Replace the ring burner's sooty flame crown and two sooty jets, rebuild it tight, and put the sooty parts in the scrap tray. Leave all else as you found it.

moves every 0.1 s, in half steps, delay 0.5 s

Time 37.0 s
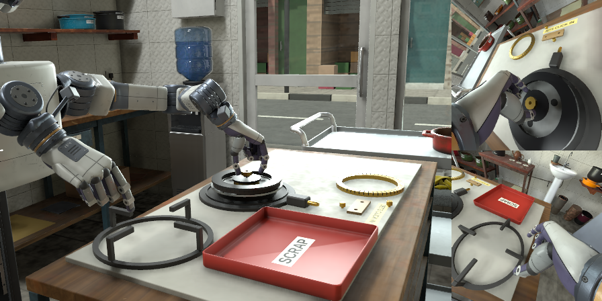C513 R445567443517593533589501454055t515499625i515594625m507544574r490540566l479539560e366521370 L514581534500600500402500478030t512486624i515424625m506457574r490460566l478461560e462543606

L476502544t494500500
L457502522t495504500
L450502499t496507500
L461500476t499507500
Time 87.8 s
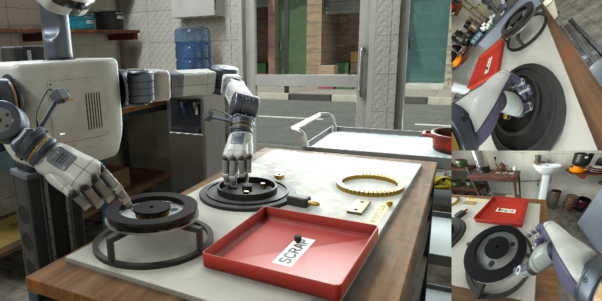C513 R445567448536582545578500438054t515499625i515594625m507544574r490540567l479539559e326525427 L502591543500600500522500598010t515465624i524439625m506443626r490459566l479461559e496530645

Lt502483493i498508497m500509495r500500497l501499498
Lt501487495i499506498m500508496l501499498
Lr500500497l500500498
Ll500500498
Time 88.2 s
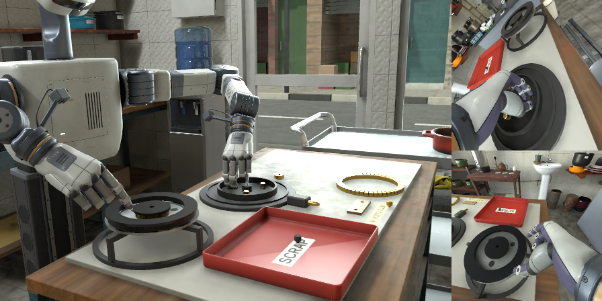C513 R445567448536582545578500438054t515499625i515594625m507544574r490540567l479539559e326525427 L502592543500600500522500598006t515463623i524441625m506443625r490459564l479460557e496530645

Lr500500497l500500498
L500498500
L499494502r499499498l500499498
L499492502
L497490501t501486495i499507498
L497486501t501483494i498509497m500510495r500499499
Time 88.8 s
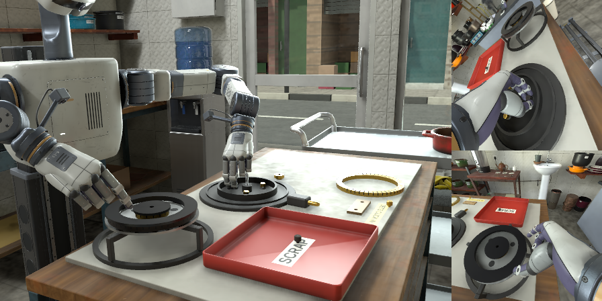C513 R445567448536582545578500438054t515499625i515594625m507544574r490540567l479539559e326525427 L502592543500600500522500598006t515463623i524441625m506443625r491460559l479460553e496530646

L497484501t502481493i498510497m500511495l500499500
L497482501t502481492i498511496m499512494r500499499
L496480500i498512495m499513493r500499499
L496480500t502483493
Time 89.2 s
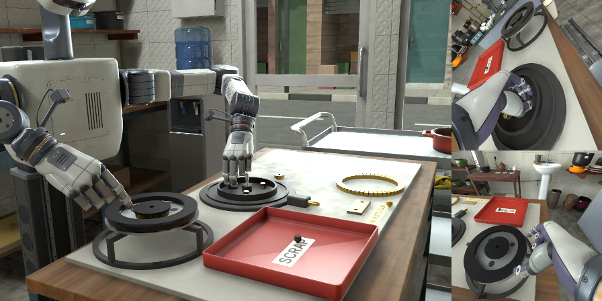C513 R445567448536582545578500438054t515499625i515594625m507544574r490540567l479539559e326525427 L502591543500600501522499598006t515463623i524441625m506443625r490459557l479459551e496530646

hold
hold
Lt501482493m500509496
hold
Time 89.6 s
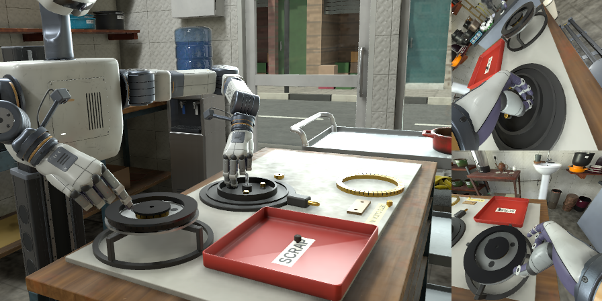C513 R445567448536582545578501438054t515499625i515594625m507544574r490540567l479539559e326525427 L502590543500600501522499598004t515461623i524440625m506443626r490458556l478458551e496530646

hold
hold
L504484486t501483493i497511496m499508495
L510470469t500486494i497510496m499507496
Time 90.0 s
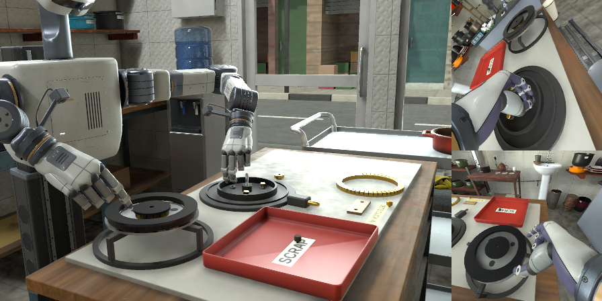C513 R445567448536582545578500438054t515499625i515594625m507544574r490540567l479539559e326525427 L501588543500600500522500598003t516461623i524441625m506445624r490457556l478458551e496530646

Re499500502 L517460442t500487495i497509497m499506497e540484450
L519464423t500488496
L522476411t500489496i498508497m500505498
L523492405t500490496
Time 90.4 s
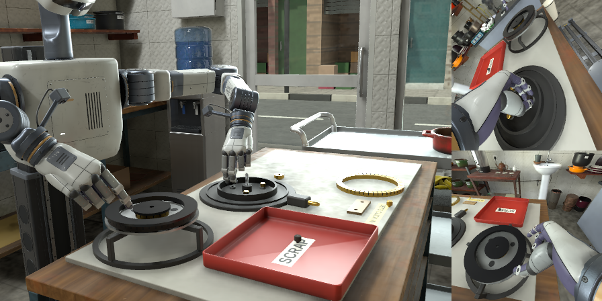C513 R445567448536582545578500438054t515499625i515594625m507544574r490540567l479539559e326525427 L502588543500600501522499598003t516461623i525441625m507445625r490457556l478458551e496530646

L526500398e550490400
L530502391t499490497m500504498e546488389
L530502384e539488390
L530502384e531494389
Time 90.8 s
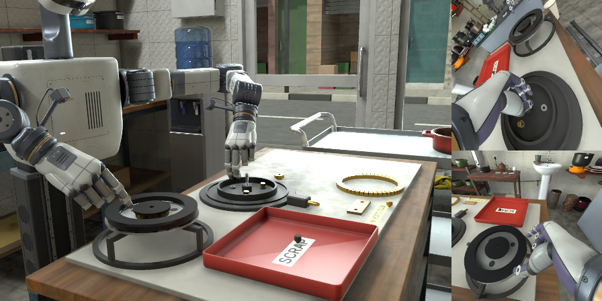C513 R445567448536582545578500438054t515499625i515594625m507544574r490540567l479539559e326525427 L505581532500600501522499598004t516462623i523440625m506445624r490457556l478458551e505527634

L529502383e522496387
L530504386
L530508384
L530510384
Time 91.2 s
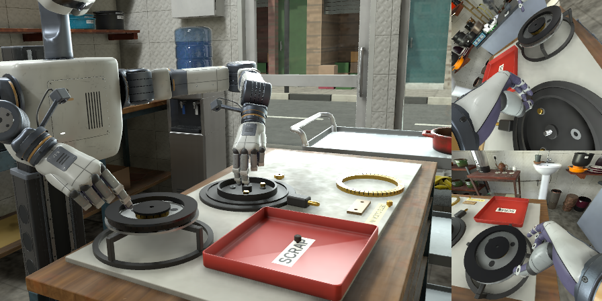C513 R445567448536582545578500438054t515499625i515594625m507544574r490540567l479539559e326525427 L510581512499600501522499598004t515462623i523441625m506445624r490457556l478458551e514525613

L530518384
L529524388e484518381
L527528396
L525526410
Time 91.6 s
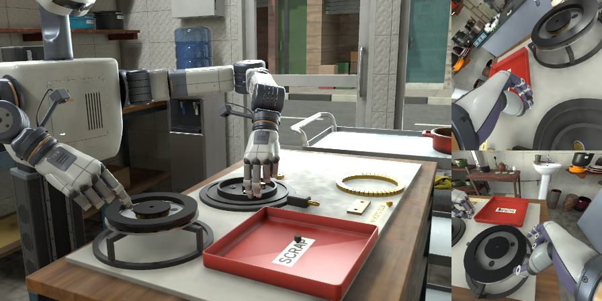C513 R445567448536582545578500438054t515499625i515594625m507544574r490540567l479539559e326525427 L516582489499600501522499598004t515462624i523441625m506445625r490457556l478458551e517526590

L516526439t499490496
L511526466
L507524485
L504520495t499492498i499506499m500503499
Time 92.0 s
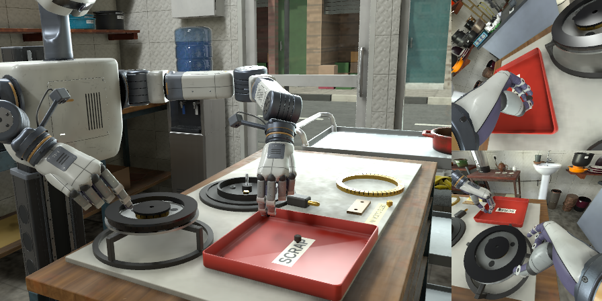C513 R445567448536582545578500438054t515499625i515594625m507544574r490540567l479539559e326525427 L521585467499600501522499598004t515462624i523441625m506445625r490457556l478458551e515529567

L500514500t500497499i500502499m500501499
Lt500501500i500499500m500499500
Lt500503500i500497500m500497500
Lt500505500i499495500m500495500
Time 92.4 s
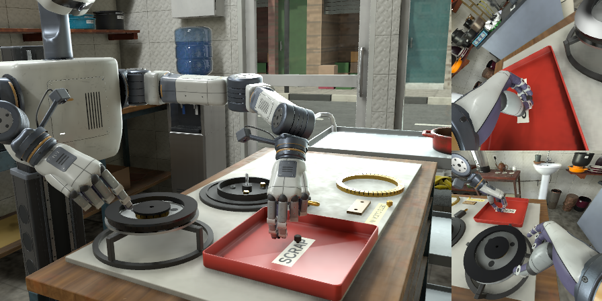C513 R445567448536582545578500438054t515499625i515594625m507544574r490540567l479539559e326525427 L524590456499600501522499598004t515462623i523441625m506445625r490457556l478458551e511534557

Lt500507501i500494500m500490501r500500503l501502503
Li500496500m501492501r500501504l500501503
Li500499500m501496500r500502507l500501504
Li500501500r500501504l500501502
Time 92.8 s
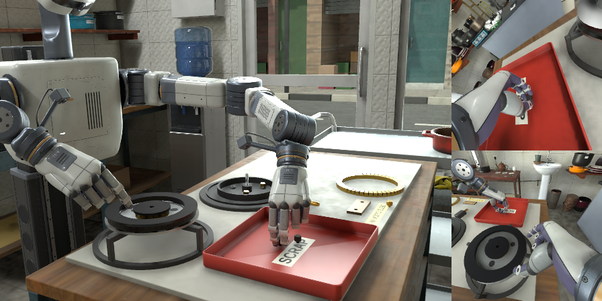C513 R445567448536582545578500438054t515499625i515594625m507544574r490540567l479539559e326525427 L524592456500600500522500598007t515464624i524439625m506444625r490457556l478458551e511535557

Lr500500503l500500502
Lr500500502l501502503
Lr500500502
Lr500500502l501501503
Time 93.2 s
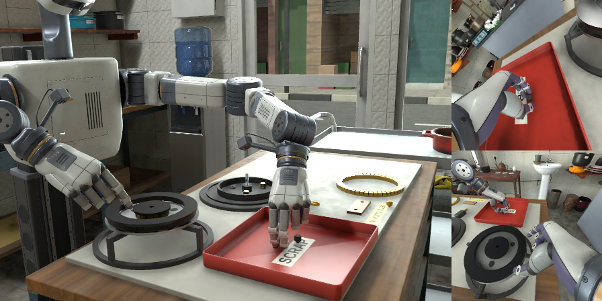C513 R445567448536582545578500438054t515499625i515594625m507544574r490540567l479539559e326525427 L524593456500600501522500598021t515470624i523434625m506435625r490458559l478459554e511535557

Lr500500502
L500488500r500501501
L500470500
L504460502i500501500m500501500
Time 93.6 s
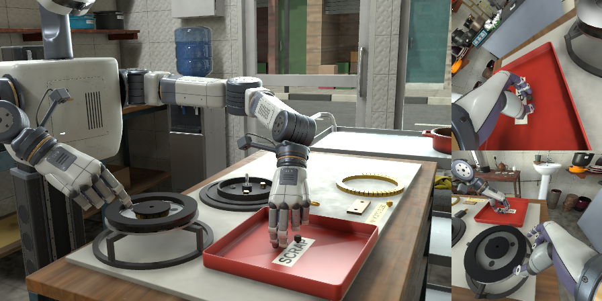C513 R445567448536582545578500438054t515499625i515594625m507544574r490540567l479539559e326525427 L524593456500600501522500598021t515471625i523435625m507435625r490459564l479461557e511535557

L510464507
L521476516500494500500e508478517
L535484525500482500500
L552490536500470500500
L566490548500464500500
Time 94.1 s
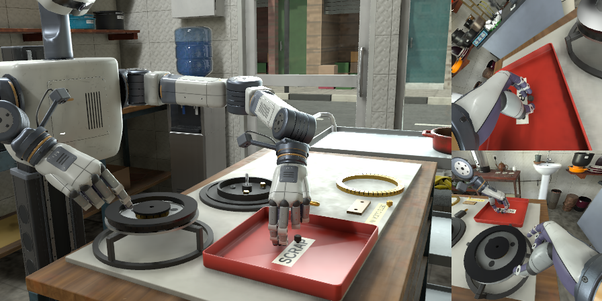C513 R445567448536582545578500438054t515499625i515594625m507544574r490540567l479539559e326525427 L524589456500600500522500598021t515471625i523435625m507435625r490460566l479461559e511533557

L576492556500460500500
L576492556500462500500
L575494553500462500500e510482542
L576496554500464500500e508480536
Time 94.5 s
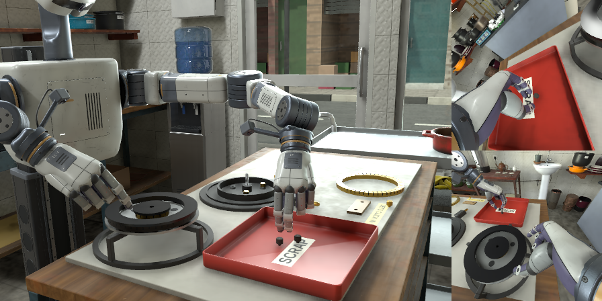C513 R445567448536582545578500438054t515499625i515594625m507544574r490540567l479539559e326526427 L529585459500600500515500599021t515471625i523436625m507436625r490460566l479461559e513529562

L580498556501462498500e506486536
L585502560501460498500e505492533
L587504561500458500500e503496532
L585504560500458500500e502492525
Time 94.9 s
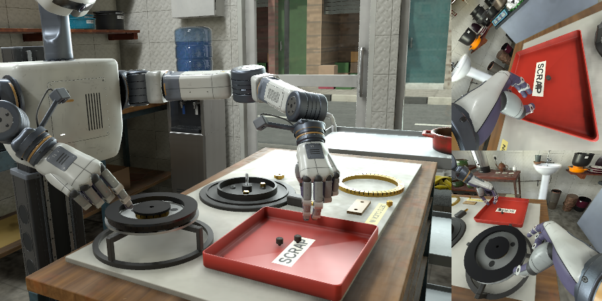C513 R445567448536582545578500438054t515499625i515594625m507544574r490540567l479539559e326525427 L543583470500600500489500599021t515471625i523436625m507436625r490460566l479461559e516526571

L583506559500458500500
L583508559501458498500
L584510562501458498500
L584510562500458500500
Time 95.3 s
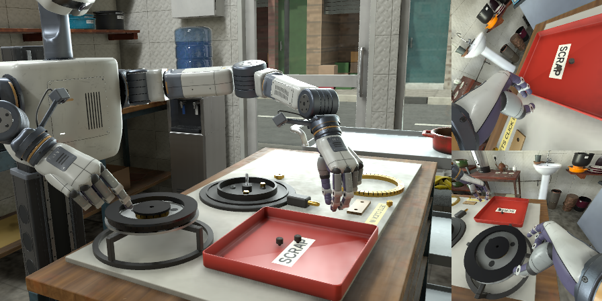C513 R445567448536582545578500438054t515499625i515594625m507544574r490540567l479539559e326525427 L559583481500600500464500593021t515471625i523436625m507436625r490460566l479461559e517524578

L579510558500458500500
L570508549500462500500e499502487
L559508540501468498500e498502484
L547508532501478498500e499502482
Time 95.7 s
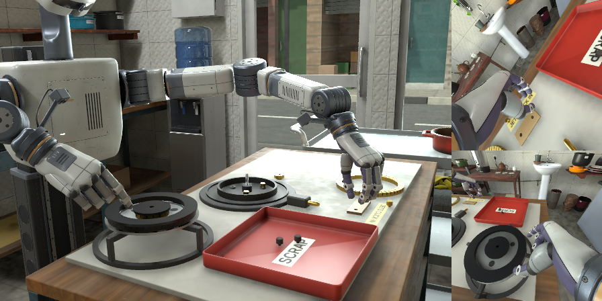C513 R445567448536582545578500438054t515499625i515594625m507544574r490540567l479539559e326525427 L575584492500600500440500580021t515471625i523436625m507436625r490460566l479461559e517524581

L531510523501486498500e500510489
L515506511e500506496
Le501502498
L500498500500500500500
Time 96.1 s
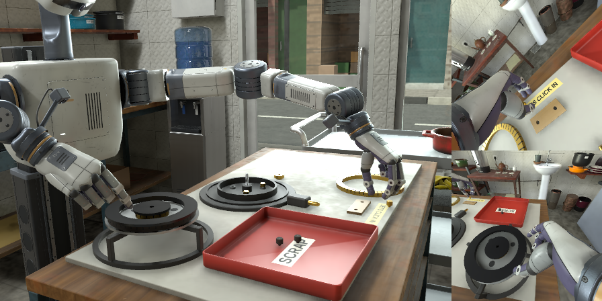C513 R445567448536582545578500438054t515499625i515594625m507544574r490540567l479539559e326525427 L589586503499600500421499561021t515471625i523436625m507436625r490460566l479461559e517525579

hold
L500500500
hold
hold
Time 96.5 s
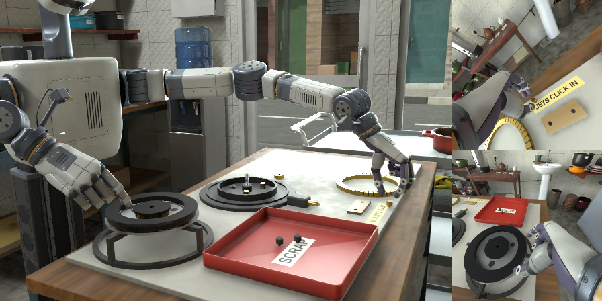C513 R445567448536582545578500438054t515499625i515594625m507544574r490540567l479539559e326525427 L595587507500600500416500554021t515471625i523436625m507436625r490460566l479461559e517526578

L498512499
L498524499
L498532499
L500528500
L500518500
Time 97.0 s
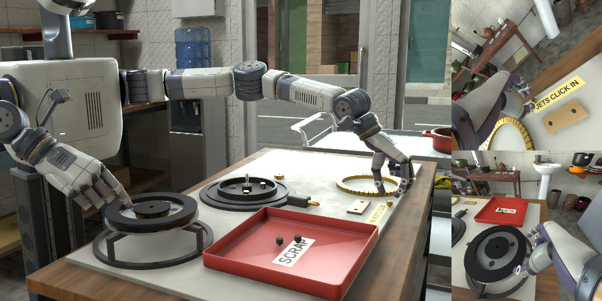C513 R445567448536582545578500438054t515499625i515594625m507544574r490540567l479539559e326525427 L595587507500600500416500554021t515471625i523436625m507436625r490460566l479461559e517526578

hold
hold
Lt500494500i500504501m500504501
Li500504501
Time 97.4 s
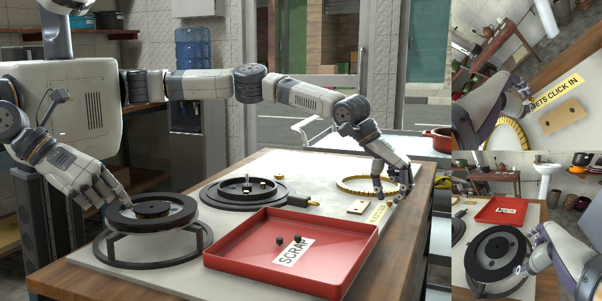C513 R445567448536582545578500438054t515499625i515594625m507544574r490540567l479539559e326525427 L595592507500600500416500554021t515471625i523436625m507436625r490460566l479461559e517529577

Lt500494500i500506500m500505500
Lt500495500i500508500m500506500
Lt500495500i500507500m500506500
Lt500498499i500503499m500501499
Lt501492497i499503498m499502498l500500499
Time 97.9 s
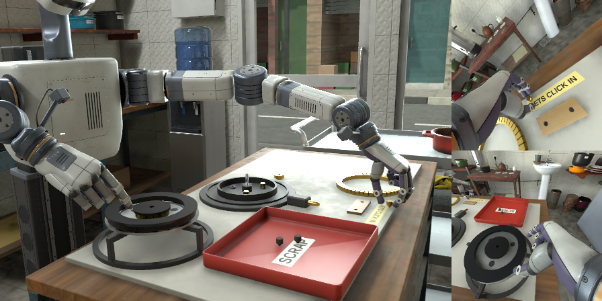C513 R445567448536582545578500438054t515499625i515594625m507544574r490540567l479539559e326525427 L595593507500600500416500554016t515469625i524437626m507438626r490460566l479461559e517529577

Lt502486495i499505497m499504497r500500497l500500498
Lt502484494i498507497m499507497l501500497
Li498508497r500500497
Lt501486495r500500497l501500497
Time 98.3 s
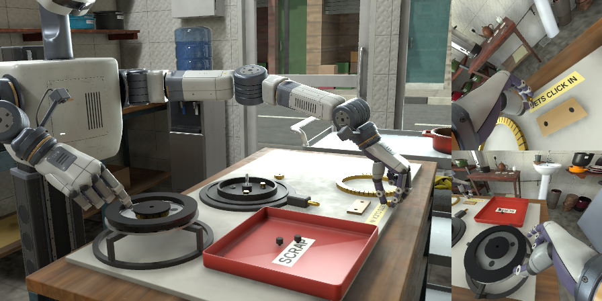C513 R445567448536582545578500438054t515499625i515594625m507544574r490540567l479539559e326525427 L595593507500600500416500554008t515466625i524443627m507443626r490460566l479461559e517529577

Lt501487496i498509497r500500497
Lr500500497l500500498
Lr500500497l500500498
L500494500
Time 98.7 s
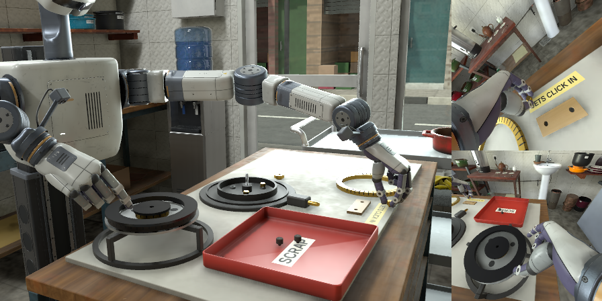C513 R445567448536582545578500438054t515499625i515594625m507544574r490540567l479539559e326525427 L595593507500600500416500554005t515463624i524443626m506443625r490460563l479461557e517529577

L500486500
L497476503r500499498l500499499
L489474506
L474476510500506500500
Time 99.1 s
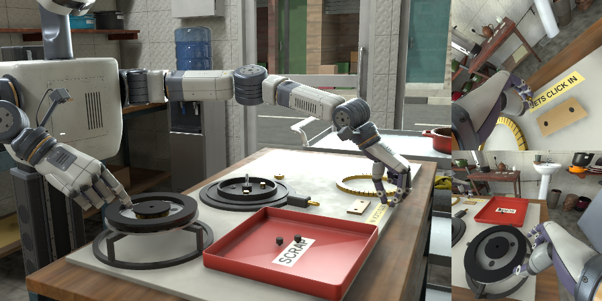C513 R445567448536582545578500438054t515499625i515594625m507544574r490540567l479539559e326525427 L595593507500600500416500554005t515463624i524443626m505443625r491460560l479461554e517529577

L455482517500516500500r499499499l500499499
L433484527500528500500e500470588
L411484537500536500500
L395482543500542500500r500498499l500499499
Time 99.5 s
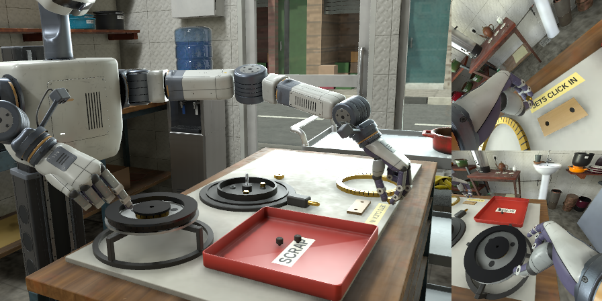C513 R445567448536582545578500438054t515499625i515594625m507544574r490540567l479539559e326525427 L594590507500600500416500554005t515463624i524443626m505443625r491460557l479460552e517527579

L388480544499544502500
L386480543499544502500
L388482544499542502500e475500594
L388482544501542503500e472500586
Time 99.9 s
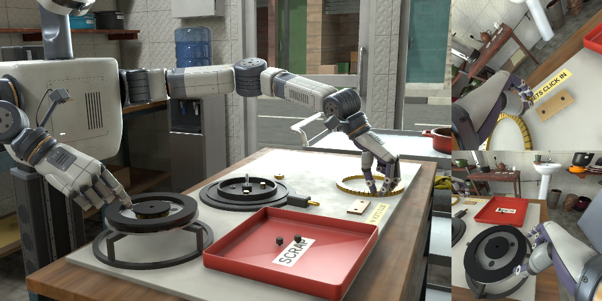C513 R445567448536582545578500438054t515499625i515594625m507544574r490540567l479539559e326525427 L585586511500600500423500564005t515463624i524443626m505443625r490459556l478459551e517522594

L386480543501544503500e471506579
L386482543501544503500e468510576
L388482544499542502500e466510570
L388482544499542502500
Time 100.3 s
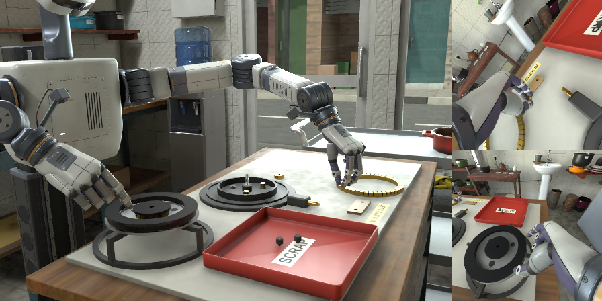C513 R445567448536582545578500438054t515499625i515594625m507544574r490540567l479539559e326525427 L564583519501600500444501583005t514463624i524443626m505443625r490457556l478458551e513522614

L388480544500544500500
L393482544502544501500
L400484541502542501500
L410490534501536503500
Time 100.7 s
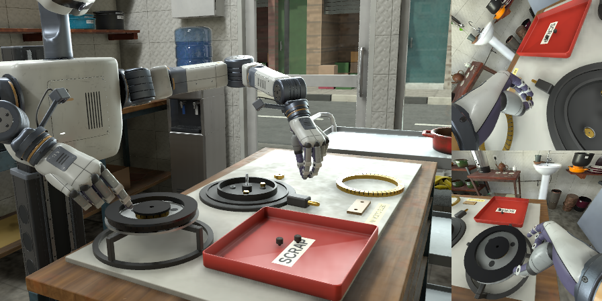C513 R445567448536582545578500438054t515499625i515594625m507544574r490540567l479539559e326525427 L542579527501600500468500595005t514463624i524443626m505443625r490457556l478458551e507523629

L421496530501530503500
L434514525501524503500
L446536522499520502500
L459552517499514502500
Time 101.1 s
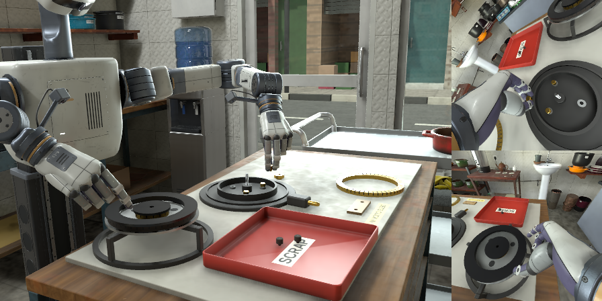C513 R445567448536582545578500438054t515499625i515594625m507544574r490540567l479539559e326525427 L521576536501600500496500600005t514463624i524443626m505443625r490457556l478458551e501526640

L473552512500510500500
L484540506502506501500
L493520501
hold
